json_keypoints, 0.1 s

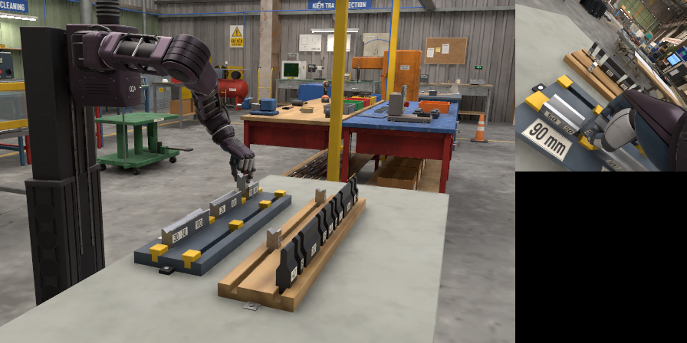R 451 -94 91, 0 -1 -100, 95 -30 0, 12, tips 13 22 104, 13 55 106, 6 37 53, -9 35 47, -18 35 43. Base. Camera 626 -1378 404, -10 97 -22, 99 11 2
{"arm": {"points": [451.4, -92.7, 210.9, 435.9, -88.7, 90.9, 466.3, -98.3, 90.9], "thumb": [13.4, 21.8, 104.3], "index": [13.4, 55.1, 105.7], "middle": [5.6, 37.4, 52.9], "ring": [-8.8, 35.1, 47.4], "little": [-18.3, 34.8, 42.6]}, "base": [0.0, 0.0, 0.000]}

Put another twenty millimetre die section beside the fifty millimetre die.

{"arm": {"points": [451.5, -92.6, 210.4, 441.5, -89.4, 90.4, 460.7, -95.2, 90.3], "thumb": [14.8, 36.9, 100.2], "index": [15.4, 39.4, 100.8], "middle": [5.6, 37.5, 52.9], "ring": [-8.9, 35.2, 47.3], "little": [-17.9, 34.8, 42.5]}, "base": [0.0, -0.2, 0.001]}
